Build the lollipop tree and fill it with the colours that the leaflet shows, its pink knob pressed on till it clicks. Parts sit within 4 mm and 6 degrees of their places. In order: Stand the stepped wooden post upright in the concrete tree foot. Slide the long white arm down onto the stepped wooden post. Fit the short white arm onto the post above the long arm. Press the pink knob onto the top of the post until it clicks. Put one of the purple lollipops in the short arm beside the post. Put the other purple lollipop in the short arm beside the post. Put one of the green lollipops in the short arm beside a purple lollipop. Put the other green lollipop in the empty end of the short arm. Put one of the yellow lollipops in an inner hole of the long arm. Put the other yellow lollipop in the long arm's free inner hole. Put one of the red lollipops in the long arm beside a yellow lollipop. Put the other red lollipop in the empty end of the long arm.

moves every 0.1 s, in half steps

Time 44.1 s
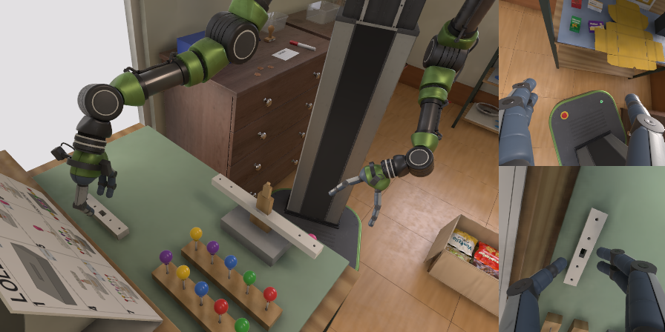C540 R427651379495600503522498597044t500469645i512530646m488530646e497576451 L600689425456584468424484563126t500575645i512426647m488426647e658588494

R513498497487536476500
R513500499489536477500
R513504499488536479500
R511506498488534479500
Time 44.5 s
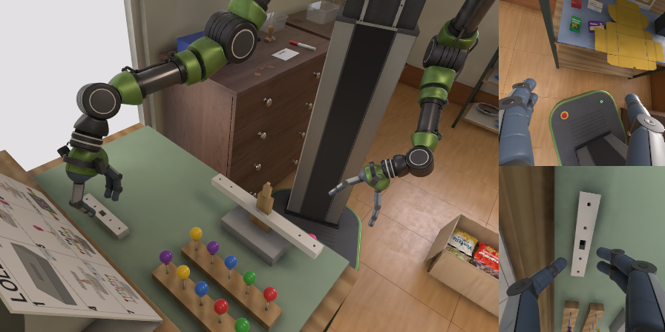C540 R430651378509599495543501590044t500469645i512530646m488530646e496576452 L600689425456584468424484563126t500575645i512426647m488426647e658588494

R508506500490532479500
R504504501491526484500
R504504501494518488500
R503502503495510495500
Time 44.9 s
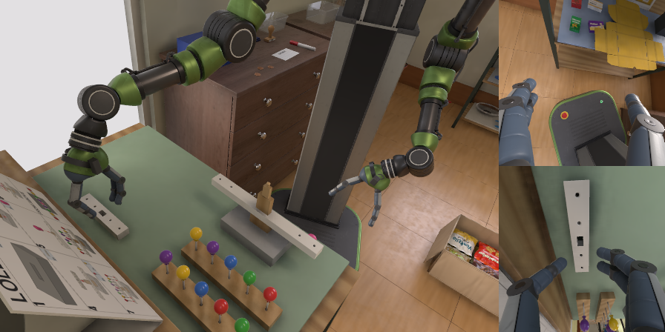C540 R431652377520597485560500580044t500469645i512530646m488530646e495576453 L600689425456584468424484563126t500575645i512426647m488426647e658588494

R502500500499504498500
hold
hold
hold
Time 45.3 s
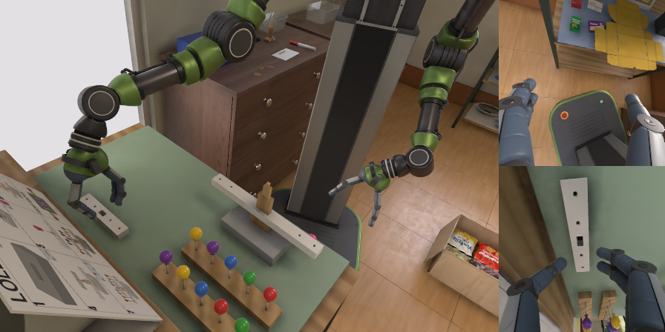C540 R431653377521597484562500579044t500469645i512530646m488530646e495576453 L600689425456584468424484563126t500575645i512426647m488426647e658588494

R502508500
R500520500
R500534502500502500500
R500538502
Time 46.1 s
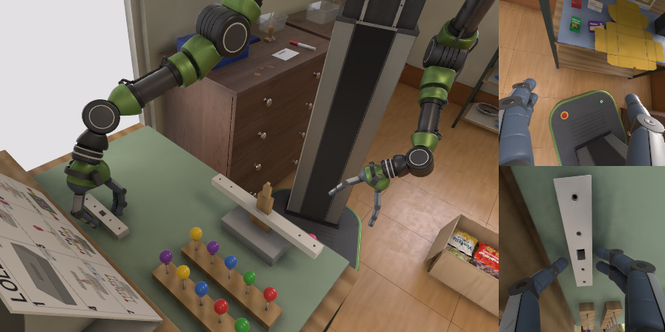C540 R431661377521597484562499578039t500472645i512527646m488527646e492572450 L600689425456584468424484563126t500575645i512426647m488426647e658588494

Rt500505500i500496500m500496500
Rt500505500i500496500m500496500
Ri500496500m500496500
Rt500505500i500496500m500496500
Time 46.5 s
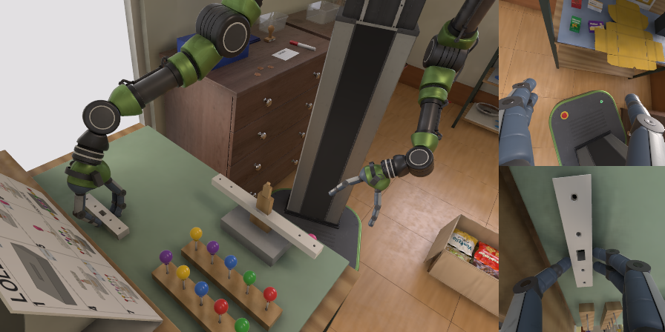C540 R431661377521597484562500578029t500477645i512523646m488523646e492572450 L600689425456584468424484563126t500575645i512426647m488426647e658588494

Rt500499500i500496500m500496500
Rt500503499i500498499m500498499
Rt500510497i500493498m500493498
Rt500518493i500488496m500489496
Rt500519492i500486495m500487495
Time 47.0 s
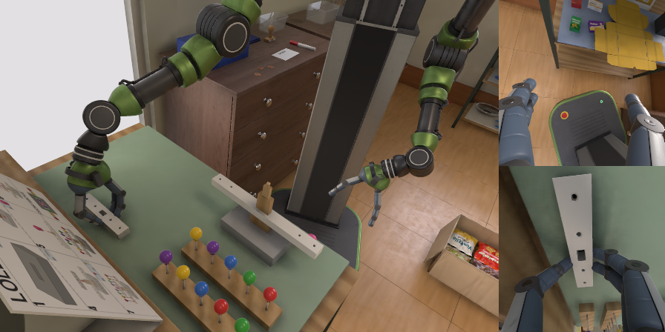C540 R431661377521597484562500578025t500479645i512521646m488521646e492572450 L600689425456584468424484563126t500575645i512426647m488426647e658588494

R502494500i500485495m500486495
R502480500m500485495
R501460502500500502500t500517494
R499440506502492509500
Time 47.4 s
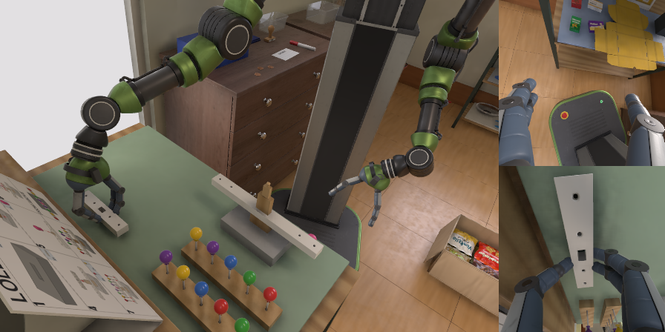C540 R431658377520597484562500578024t500480644i512521646m488521646e493573451 L600689425456584468424484563126t500575645i512426647m488426647e658588494

R498428510505482515500
R495426511510468527500
R494430515516456537500
R493440513519450543500
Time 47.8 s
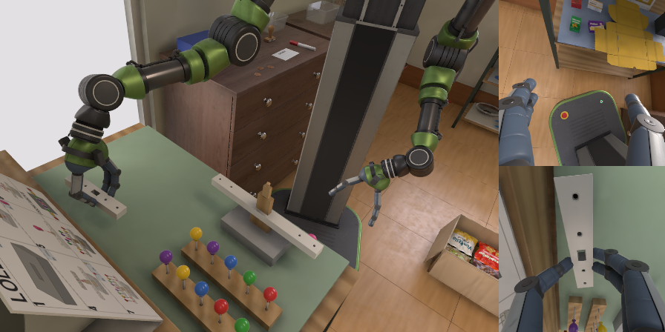C540 R429645380505600494545503589025t500480644i512521646m488521646e499578454 L600689425456584468424484563126t500575645i512426647m488426647e658588494

R493448513521446544500
R492452506521446544500
R491452504520446546500
R492452498518446545500
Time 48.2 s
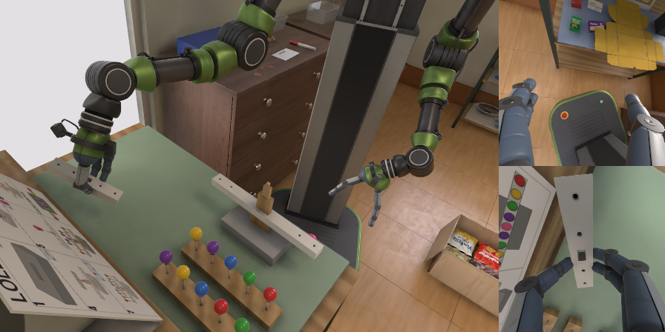C540 R427637381477597504512499599025t500480644i512521646m488521646e504581455 L600689425456584468424484563126t500575645i512426647m488426647e658588494

R493452496518446545500
R494450490519446543500
R497452485521446544500
R498450481519446543500
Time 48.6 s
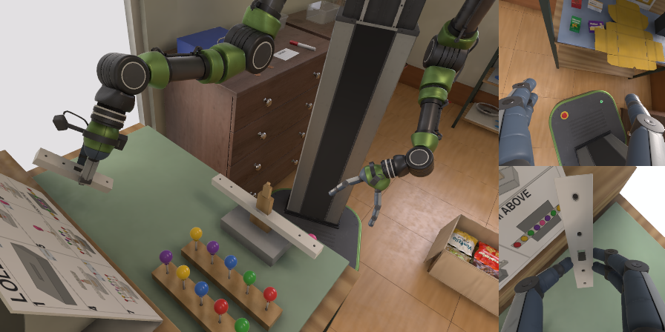C540 R425628379451587504481485597025t500480644i512521646m488521646e508584456 L600689425456584468424484563126t500575645i512426647m488426647e658588494

R501448476518444545500
R506446475518444545500
R511446470519444543500
R514446466519446543500
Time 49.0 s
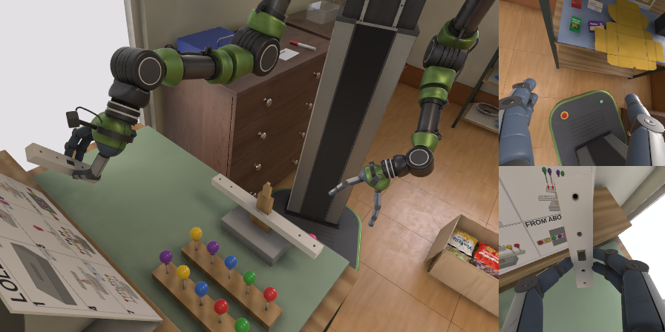C540 R425619373430571492456465583025t500480644i512521646m488521646e512585457 L600689425456584468424484563126t500575645i512426647m488426647e658588494

R519448463519446543500
R524448460518446545500
R528446459518444545500
R535448457519444543500
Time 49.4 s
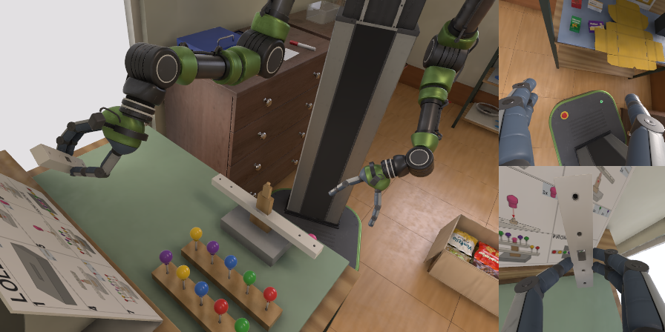C540 R428609366419552474444442559025t500480644i512521646m488521646e515587458 L600689425456584468424484563126t500575645i512426647m488426647e658588494

R540450458519444543500
R547452457519444543500
R553454457519444543500
R557456456519444543500
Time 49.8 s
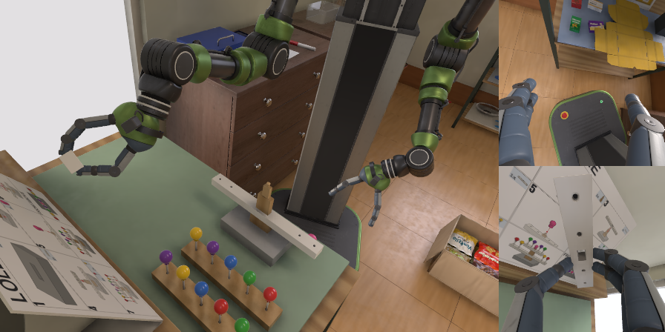C540 R436601357420535451446422531024t500480644i512521646m488521646e519588458 L600689425456584468424484563126t500575645i512426647m488426647e658588494

R563460457517444543500
R567464460517444543500
R573466461517444543500
R576470464519444543500
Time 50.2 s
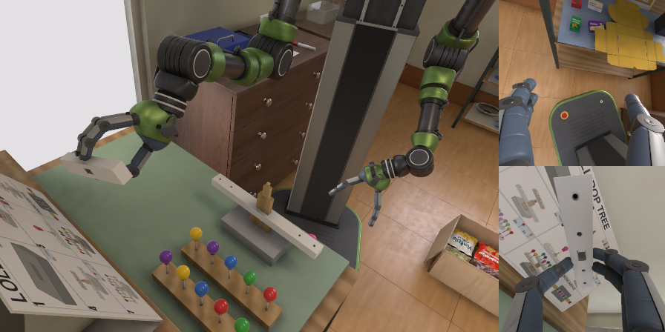C540 R448594348434523428463407505024t500480644i512521646m488521646e522589460 L600689425456584468424484563126t500575645i512426647m488426647e658588494

R581474467519444543500
R584478472518444545500
R585482477516444545500
R588488481517444543500
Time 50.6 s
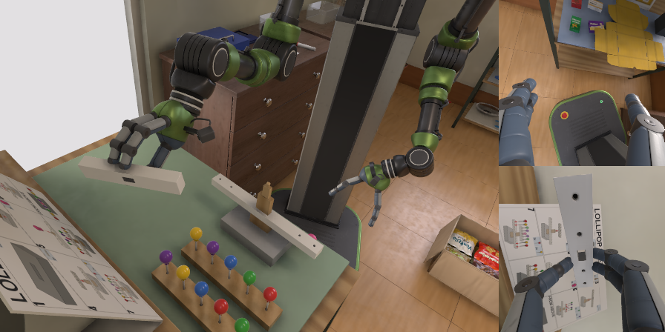C540 R464591342457517412491402485024t500480644i512521646m488521646e525590461 L600689425456584468424484563126t500575645i512426647m488426647e658588494

R589492486519444543500
R591496490519444543500
R592498494519444543500
R590502500517444543500
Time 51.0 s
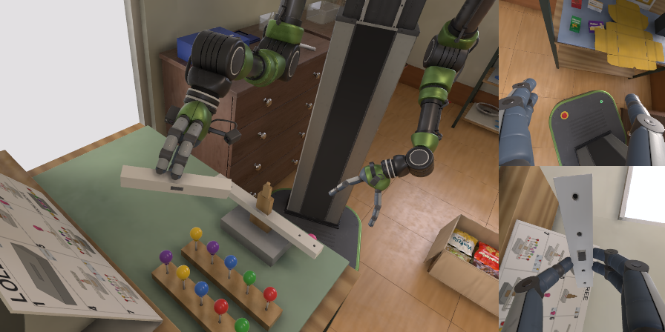C540 R480590340484521404524406476024t500480644i512521646m488521646e528591462 L600689425456584468424484563126t500575645i512426647m488426647e658588494

R589506504517444543500
R588512510517444543500
R585514515519444543500
R581518521519444543500
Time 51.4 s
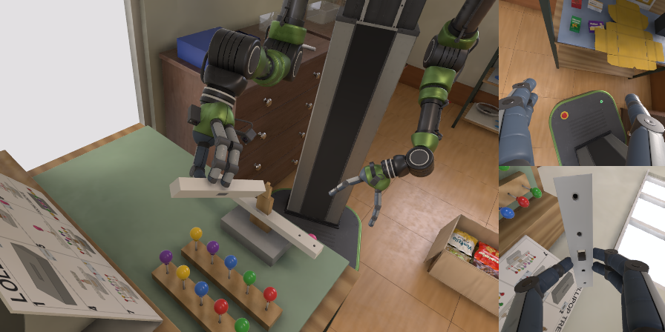C540 R496593341510532406555419479024t500480644i512521646m488521646e530592464 L600689425455584468424484563126t500575645i512426647m488426647e658588494

R578520526519444543500
R575524532516444545500t500516494i500484494
R570524535516444545500
R565526538516444545500
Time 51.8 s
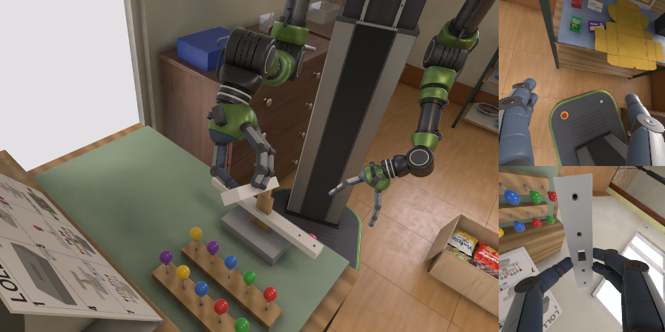C540 R510598346530548418580440494024t500480644i512521646m488521646e533593466 L600689425455584468424484563126t500575645i512426647m488426647e658588494

R560526541519444543500
R553528545519444543500
R546528548517444543500
R540530550517444543500
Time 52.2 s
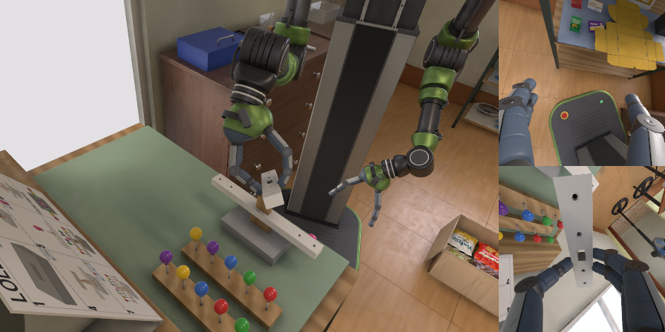C540 R519603353540564434590459515024t500480644i512521646m488521646e535594468 L600689425455584468424484563126t500575645i512426647m488426647e658588494

R534528547515448542500
R523518534512464529500
R510508519
hold
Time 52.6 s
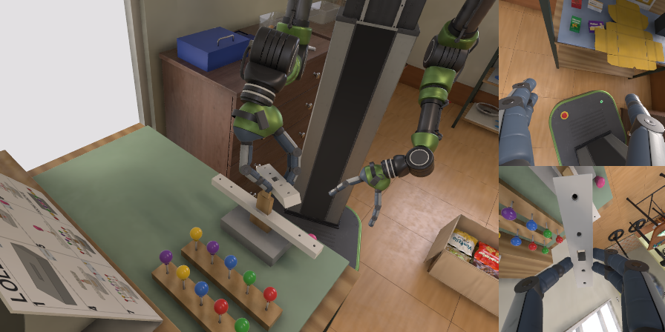C540 R524607359540577450590475535024t500480644i512521646m488521646e536594470 L600689425455584468424484563126t500575645i512426647m488426647e658588494

hold
R500498502500500500500
R501500504501496502500
R506508518507480516500
R512518536512462529500
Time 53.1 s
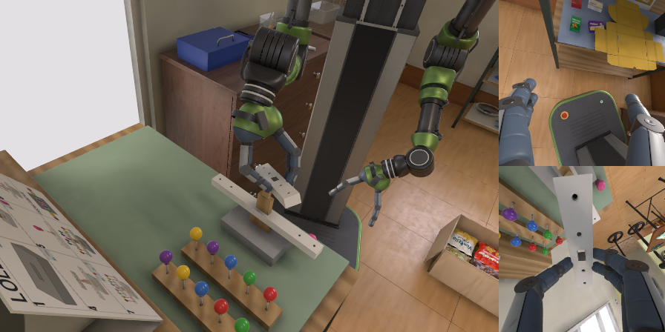C540 R523607360540577451590476536024t500480644i512521646m488521646e536594470 L600689425455584468424484563126t500575645i512426647m488426647e658588494

R514524548515450540500
R511524550517446543500
R505524548515448542500
R501524541513452540500
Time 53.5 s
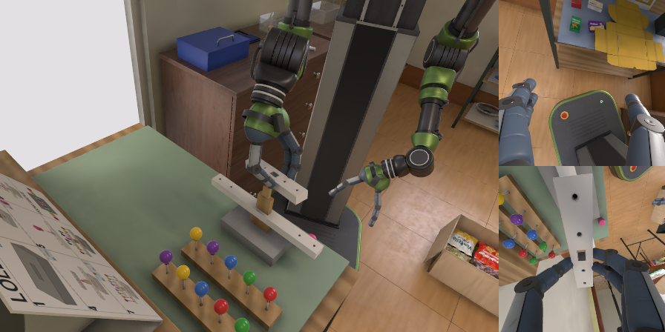C540 R526612368532590470580491560024t500480644i512521646m488521646e538595473 L600689425455584468424484563126t500575645i512426647m488426647e658588494

R497524532511462531500
R497522522508474520500
R499514512504486511500
R501506506
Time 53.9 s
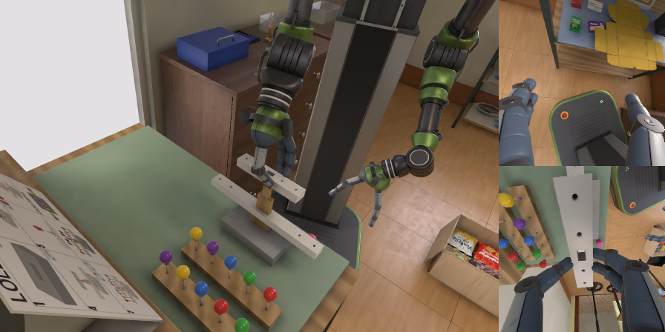C540 R525617373520596483565500576024t500480644i512521646m488521646e538595475 L600689425455584468424484563126t500575645i512426647m488426647e658588494

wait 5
R500500502
hold
hold
hold
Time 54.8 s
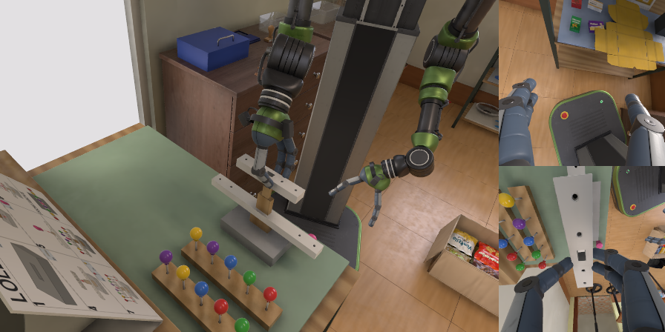C540 R525617374520597483564500576024t500480644i512521646m488521646e538595476 L600689425455584468424484563126t500575645i512426647m488426647e658588494

hold
R500500500504500499500
R502502499509502496500
R502506499
R502510500
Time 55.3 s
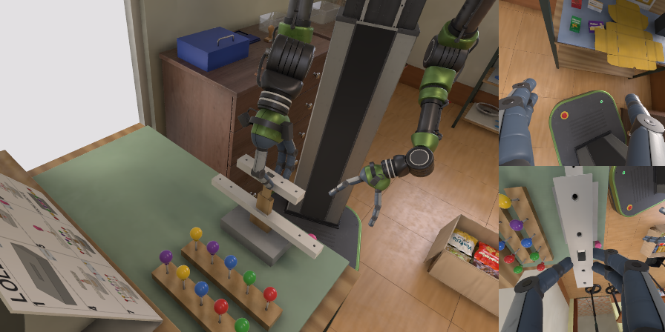C540 R525618373521597486565496576024t500480644i512521646m488521646e538595473 L600689425455584468424484563126t500575645i512426647m488426647e658588494

R500512502t500515495m500484494
R500512502
R500514502
R501514502
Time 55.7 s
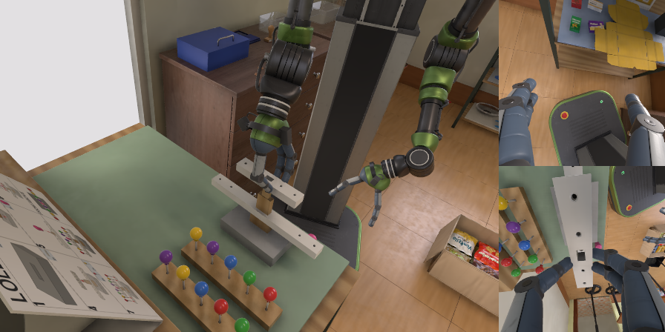C540 R525620373522597487565496576025t500479645i512521646m488521646e538595474 L600689425455584468424484563126t500575645i512426647m488426647e658588494

R501514502
R501512502
R500512502
R500512502
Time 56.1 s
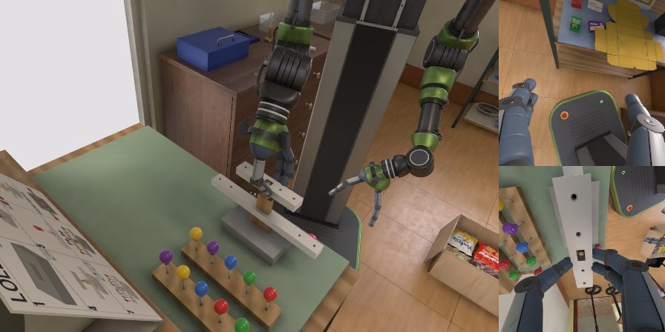C540 R525623373521597487565496576025t500479645i512521646m488521645e538595475 L600689425455584468424484563126t500575645i512426647m488426647e658588494

R500512502
R501512502t500517494m500486495
R501512502
R501512502
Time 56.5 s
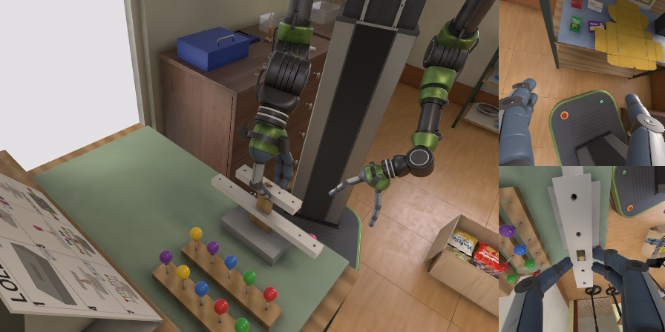C540 R525625373522597487565496576024t500479645i512521646m488521646e538595476 L600689425455584468424484563126t500575645i512426647m488426647e658588494

R500512502
R500512502
R500512502
R500512502
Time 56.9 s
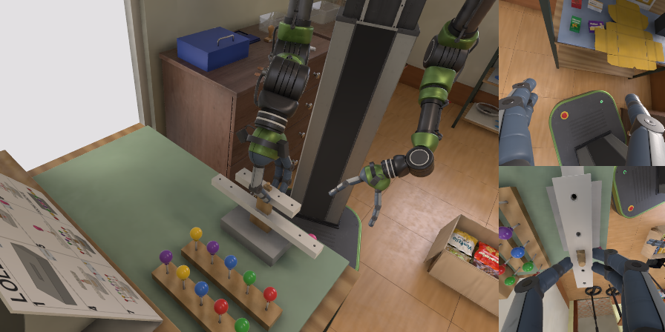C540 R525628373522597487565496576024t500479645i512521646m488521646e539595476 L600689425455584468424484563126t500575645i512426647m488426647e658588494

R500508502
hold
R501498502
hold
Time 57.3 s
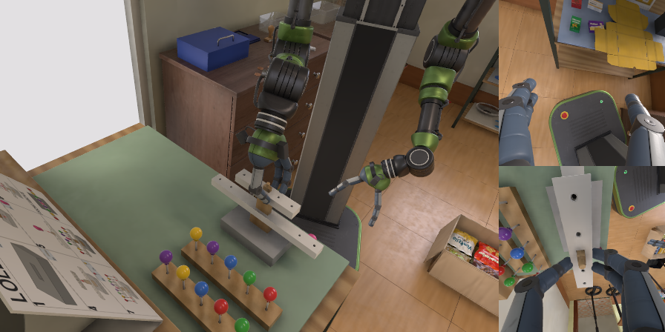C540 R525628373521597486565496576024t500479645i512521646m488521645e539595476 L600689425455583468424484563126t500575645i512426647m488426647e658588494

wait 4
Rt500510497i500491497m500491497
Rt500502500i500498500m500498500
Rt500499500i500501500m500501500
R500500502t500498500i500503500m500503500
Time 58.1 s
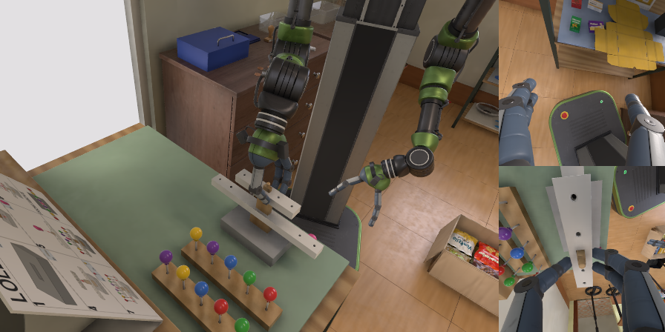C540 R525628373521597487565496576028t500477645i512522646m488522646e539595476 L600689425455584468424484563126t500575645i512426647m488426647e658588494

Rt500497500i500503500m500504500
Rt500493500i500506500m500506500
Rt500493500i500506500m500506500
hold
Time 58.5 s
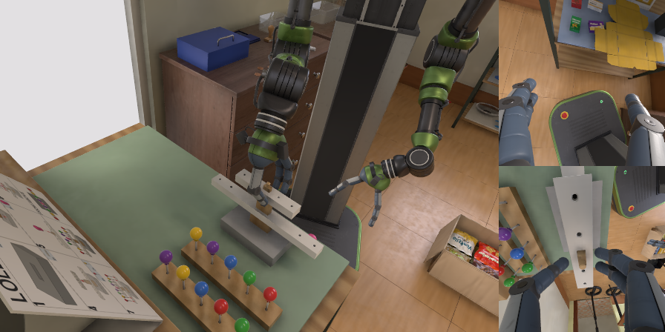C540 R525629373521597487565496576040t500471645i512528646m488528646e539595476 L600689425455584468424484563126t500575645i512426647m488426647e658588494

hold
hold
R501492502t500499500
R501476502m500501500
R501458502
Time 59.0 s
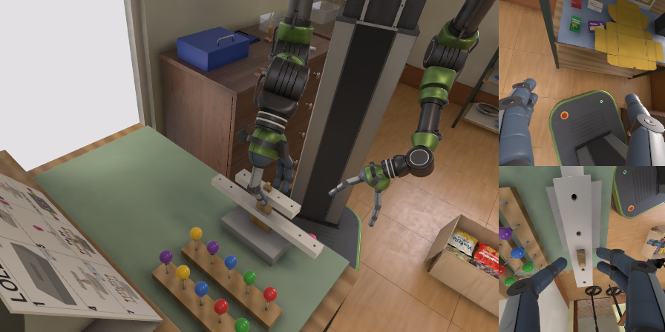C540 R525627373521597487565496576043t500469645i512529646m488530646e539595476 L600689425455584468424484563126t500575645i512426647m488426647e658588494

R500446502
R503446503500502500500
R512452509501508502500
R526470520505516503500t500505500i500496500m500496500
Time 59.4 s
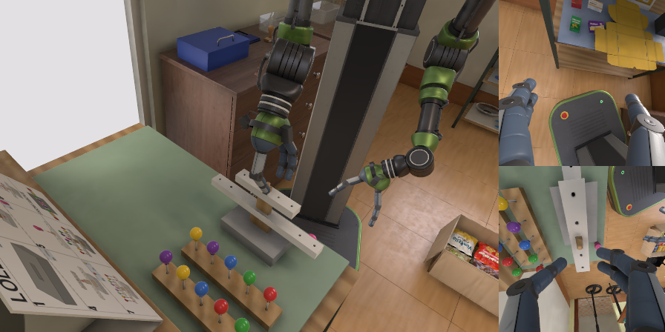C540 R526618374521597486566496575044t500469645i512529646m488530646e538595474 L600689425455584468424484563126t500575645i512426647m488426647e658588494

R545494535509526506500
R563522545510534509500
R575544548510538509500t500503500i500497500m500496500
R575558540512542509500t500503499m500499500
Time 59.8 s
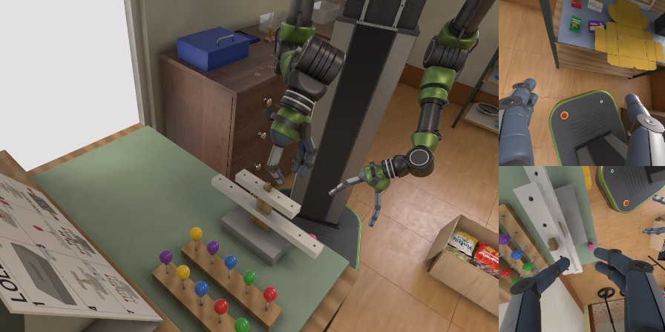C540 R534619379515598488577496563036t500474645i512526646m488527646e541595478 L600689425455584468424484563126t500575645i512426647m488426647e658588494

R573572521512542509500t500501501i500500501m500500501
R566578497512542511500t500503499i500498500m500498500
R560582471512542511500t500509497i500493498m500493498
R550582454512542509500t500499500i500499500m500498500
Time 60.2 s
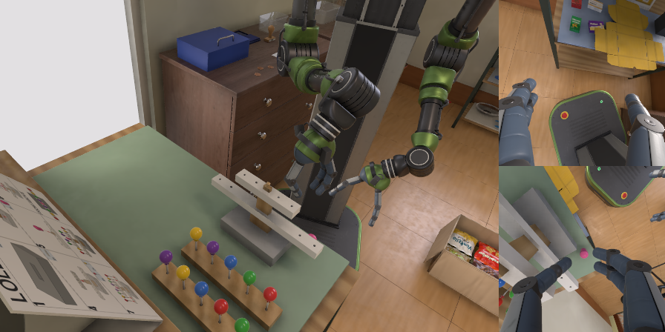C540 R546632382507599493591497541031t500476645i512524646m488525646e544595474 L600689425455583468424484563126t500575645i512426647m488426647e658588494

R537578445512542509500t500497501
R526572449511536507500
R515560460507524506500
R508544475
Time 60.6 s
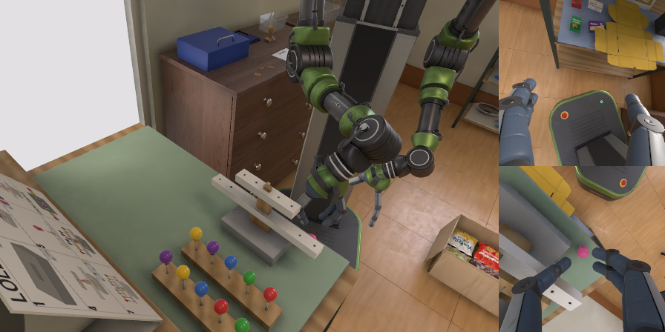C540 R553647371500600500599500516031t500475645i512523646m488523646e549590458 L600689425455584468424484563126t500575645i512426647m488426647e658588494

R502524490500504500500
hold
hold
hold
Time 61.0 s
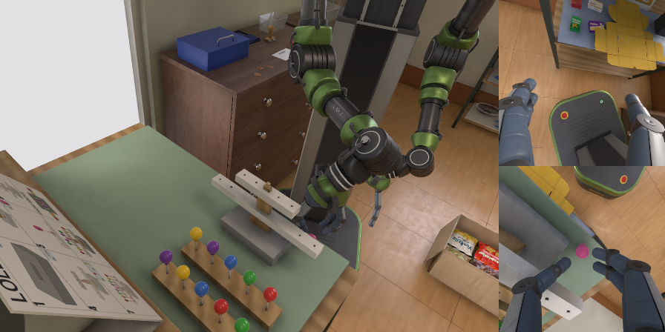C540 R553651370500600500599500514031t500475645i512523646m488523646e549590456 L600689425455583468424484563126t500575645i512426647m488426647e658588494

R498510500
R498522500
R498534501
R500538502
